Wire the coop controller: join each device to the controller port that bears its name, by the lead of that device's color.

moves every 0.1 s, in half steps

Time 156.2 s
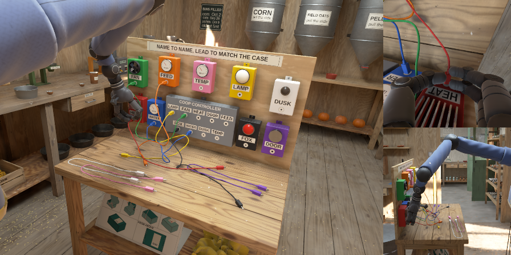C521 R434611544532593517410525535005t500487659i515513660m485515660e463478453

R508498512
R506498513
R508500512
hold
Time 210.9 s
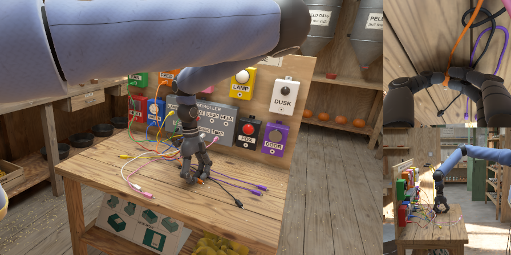C521 R514632454522596484561500579005t500484659i515511657m485512660e540494387

hold
hold
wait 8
R497490497500496500500
R497474497500492500500e498482496
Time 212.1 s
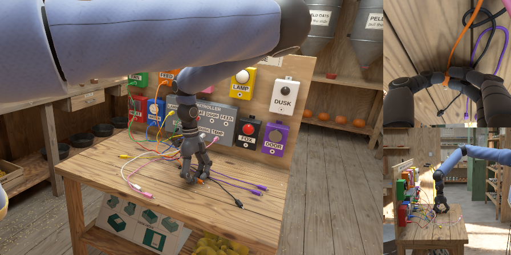C521 R514632454522596484560500580005t500484659i515511658m485512661e541493386

R499450503500482500500t500519488i500488495m500483491
R502434510500470500500t500516490i500491496m500486492
R507428516500456500500t500515491m500486493
R512430523498444501500t500516490i500490495m500485492e501454473
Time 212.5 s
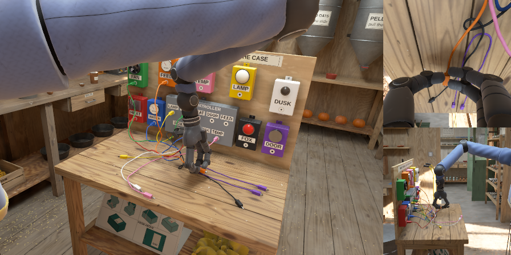C521 R515619456524596490540500592005t500484659i515511658m485512661e541484382

R517436528500436500500t500518488i500489494m500484491e500456471
R518446529500434500500t500520487i500487493m500482490e506468464
R519452529500434500500t500521486e509478461
R519454529500434500500m500481489e510478458
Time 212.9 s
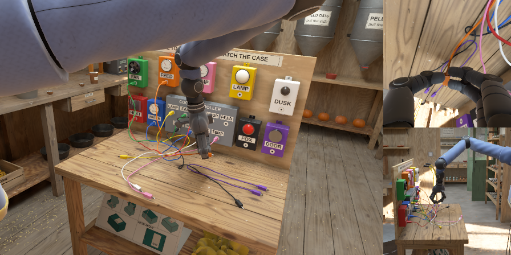C521 R519609462526597500498500600005t500484660i515511658m485512661e541475375

R519456529502434499500e509480457
R520454530502434499500
R521456532500434500500
R523460538500434500500e522524455
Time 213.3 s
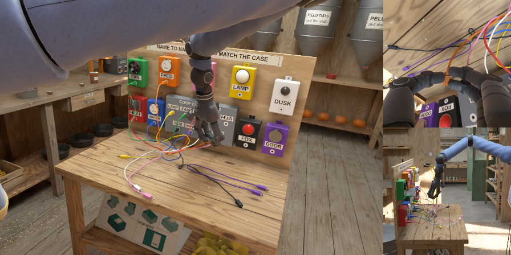C521 R525598470521597514444501583005t500485660i515511659m485512661e543471366

R529466551502434499500e519532470
R535474559502436499500e509518490
R532482567502448499500e498506514
R528492567502462499500e493508529
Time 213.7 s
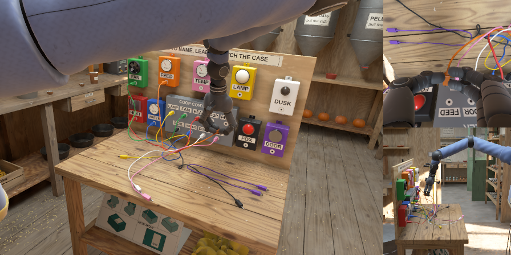C521 R532593483512597522412500548005t500485660i515511659m485512661e545474364

R521500552502476499500e494512531
R515504535502486499500
R507502515t500519487m500482490
R499498503t500516490i500490495m500485492
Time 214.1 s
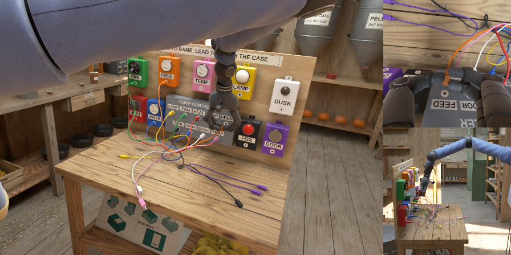C521 R536594492509597524407500537005t500485660i515511659m485512661e543475369

Rt500515490
Ri500491495
hold
hold
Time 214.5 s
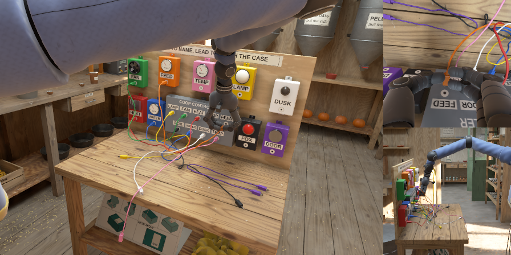C521 R536594492509597524407500537005t500484660i515511659m485512661e544475369

R500494504500496500500
R502492510500494500500
R503490512500494500500
R501492513500492500500
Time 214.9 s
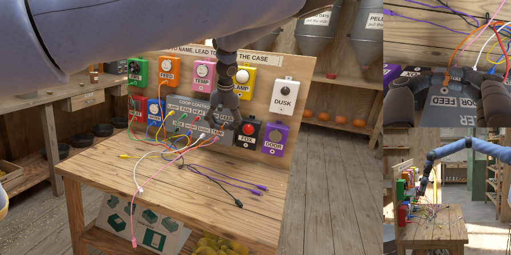C521 R537593494508597524406500534005t500484660i515511659m485512661e543475370

R500494511
R501496508
R501496508
R501496508
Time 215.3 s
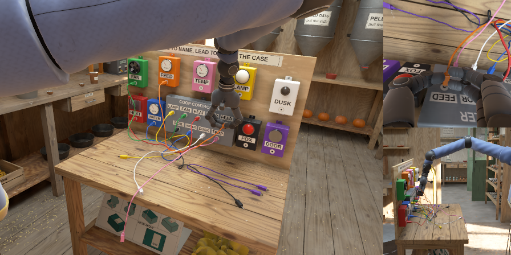C521 R538593496508597525405499532005t500484660i515511659m485512661e543475372

R501496506499500498500
R499496507
Rt500516489i500490495
Rt500518488i500488494m500483491
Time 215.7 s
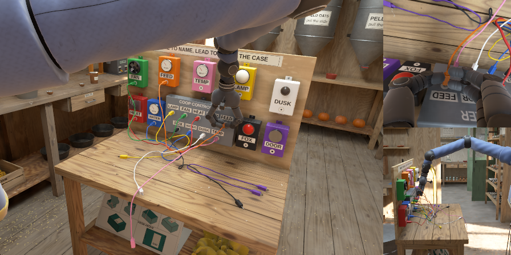C521 R538593497508597524405500532005t500484660i515511659m485512661e542475373

Rt500520487i500487493m500482490
Rt500521485i500486492m500481489
hold
hold
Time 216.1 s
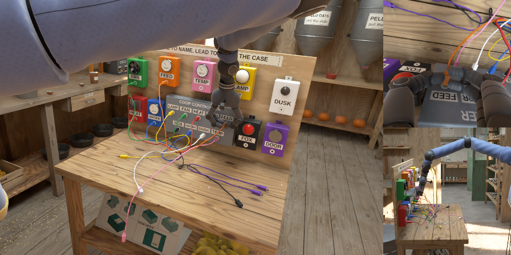C521 R538593497508597524405500532005t500484660i515511659m485512661e542475373

R499496507
hold
hold
hold
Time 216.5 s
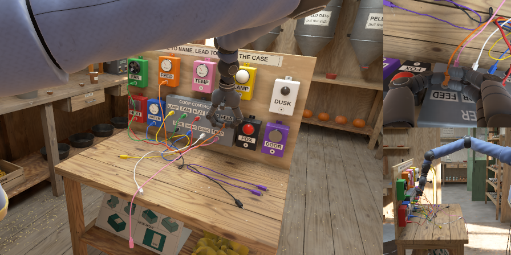C521 R538593497508597524405500532005t500484660i515511659m485512661e542475373

R498496505
R499496507
R500496511
R502496514
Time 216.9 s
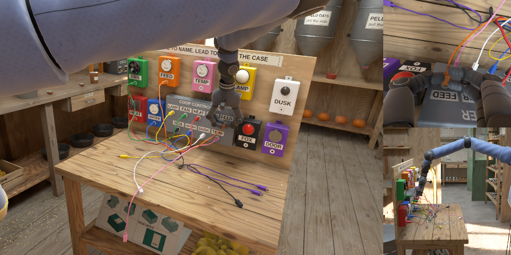C521 R539593498508597524405500532005t500485660i515511659m485512661e542476374

R502496514
R503496516
R503498516
hold
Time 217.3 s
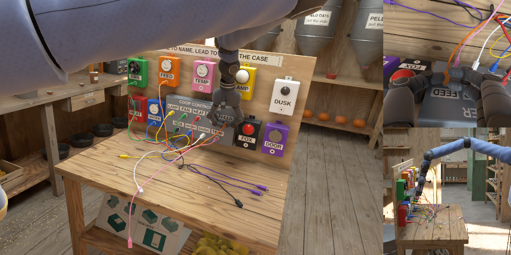C521 R539593499508597524405500532005t500484660i515510659m485512661e541476375

hold
hold
hold
hold
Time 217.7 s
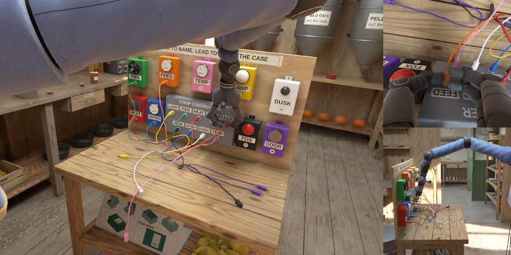C521 R539593499508597524405500532005t500484660i515510659m485512661e541476375

hold
hold
hold
hold
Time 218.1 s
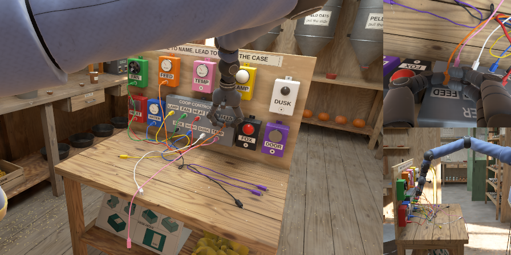C521 R539593499509597524405500532005t500484660i515510659m485512661e541476375

hold
hold
hold
hold
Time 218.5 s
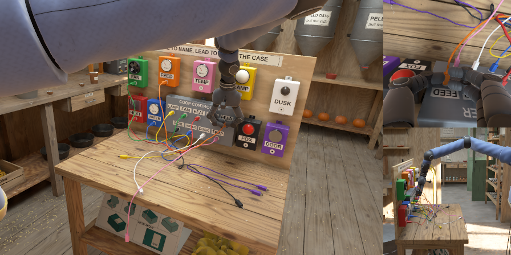C521 R539593499509597524405500532005t500484660i515510659m485512661e541476375

hold
hold
hold
hold
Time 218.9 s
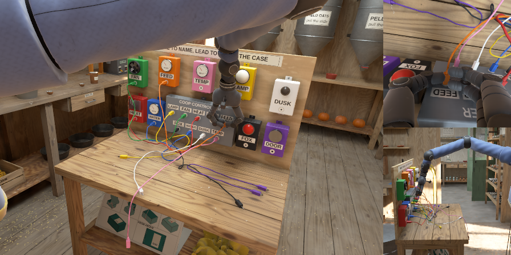C521 R539593499509597524405500532005t500484660i515510659m485512661e541476375

hold
hold
hold
hold
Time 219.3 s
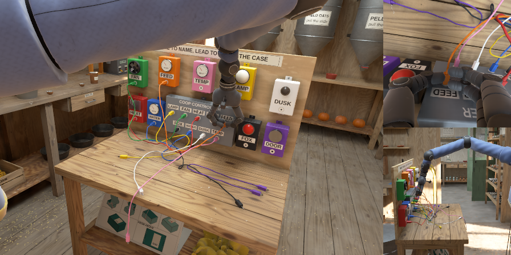C521 R539593499509597524405500532005t500484660i515510659m485512661e541476375

hold
hold
hold
hold
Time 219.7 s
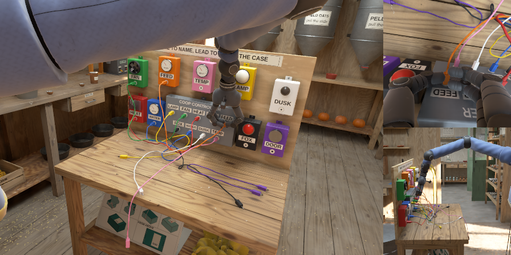C521 R539593499509597524405500532005t500484660i515510659m485512661e541476375

hold
hold
hold
hold
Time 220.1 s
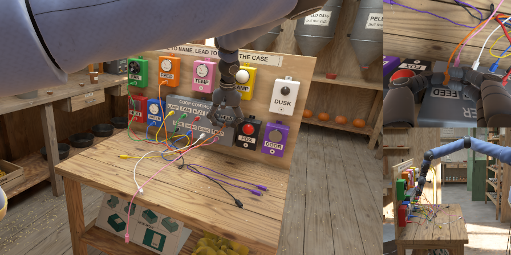C521 R539593499509597524405500532005t500484660i515510659m485512661e541476375

hold
hold
R498496505t500519487i500488493m500482490
R498496501t500509492i500497496m500493494
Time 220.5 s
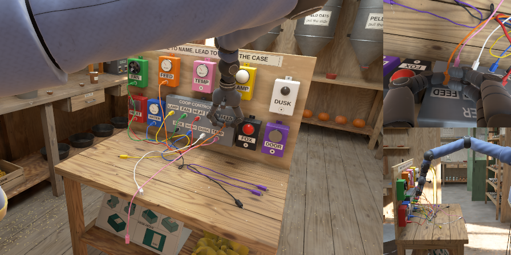C521 R539593499509597524405500532005t500484660i515510659m485512661e542476375

R497496499t500494497i500510500m500508498
Rt500487500i500515501m500514499
Rt500485502i500518503m500517501
R496494495t500490502i500511501m500511501
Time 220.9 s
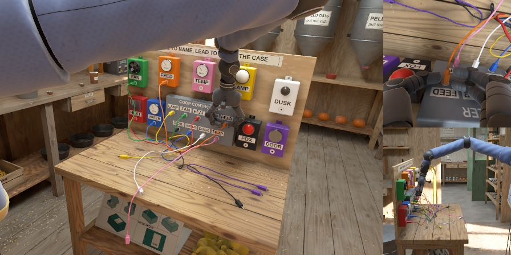C521 R539593499508597524405500532027t500474659i515523660m485524660e542476375

R499492487500502500500t500497500i500505500m500504500e500496496
R501488478500504500500
R506482460500510500500
R514478443500520500500i500499500
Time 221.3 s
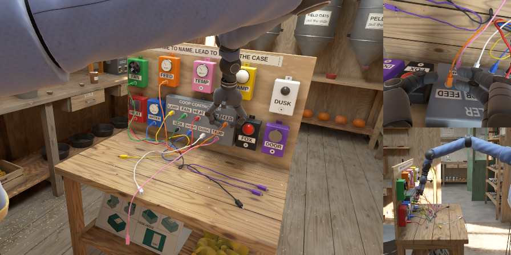C521 R540591494509597524407500536035t500471659i515528660m485528660e543474369

R522482427500536500500
R530492419498552501500e517506449
R533508426498562501500e511508466
R532522440498566501500e509516485
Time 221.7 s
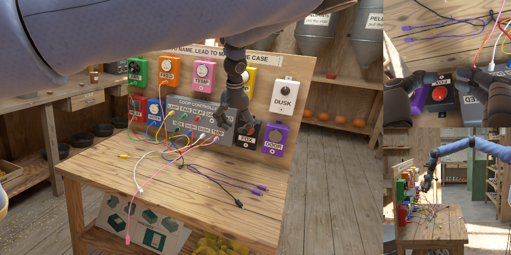C521 R547589477517597520426500567034t500471659i515527660m485528660e546474358

R530532454498568501500e506524504
R530536460499568498500e503524516
R529538461499568498500e502524519
R529538461499568498500
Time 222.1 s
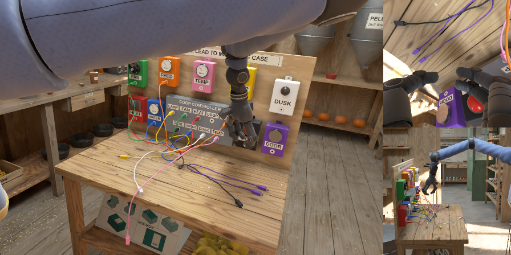C521 R554597469524597510463500593034t500471659i515527660m485528660e547479359

R531538462497568499500
R530538465497568499500
R530538465499568498500e501534526
R531540462499568498500e499524522
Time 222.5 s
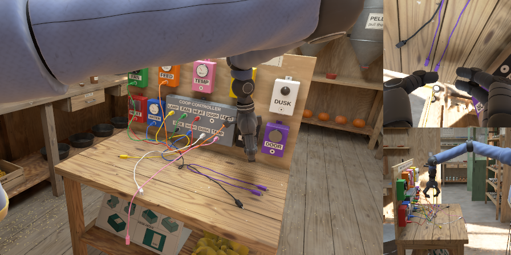C521 R562606460526597496515500599034t500471659i515527660m485528660e548485363

R531544462499568498500e494514531
R528548465499566498500e494518531
R523552472499558498500e499538527
R517554479500546500500e503550521
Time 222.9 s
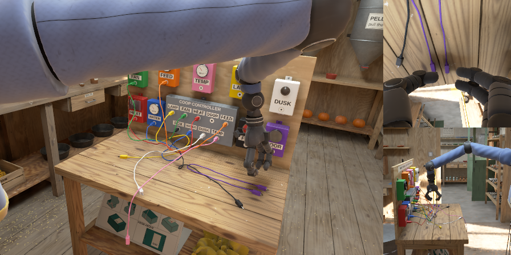C521 R569618451520596482566500575034t500471659i515527660m485528660e547490369

R510546487500530500500e501540517
R503534492499514498500
R497516497499506498500
R496502500
